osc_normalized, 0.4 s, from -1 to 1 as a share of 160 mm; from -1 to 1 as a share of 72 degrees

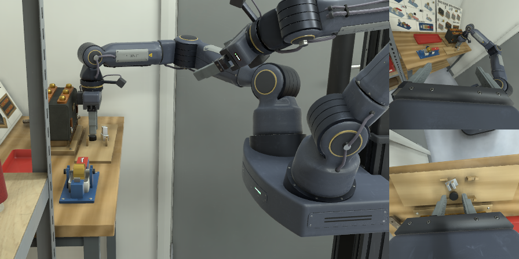R 569 -374 47, -1 0 -100, 9 100 0, 37. L 318 143 354, 47 -76 -45, -66 -64 40, 110. Base. Camera 569 1213 551, -18 -93 -30, -98 18 3

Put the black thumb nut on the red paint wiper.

[-0.001, 0.003, -0.125, 0.000, 0.000, 0.000, 0.32, 0.000, 0.000, 0.000, 0.000, 0.000, 0.000, -1.00, 0.000, 0.000, 0.000]
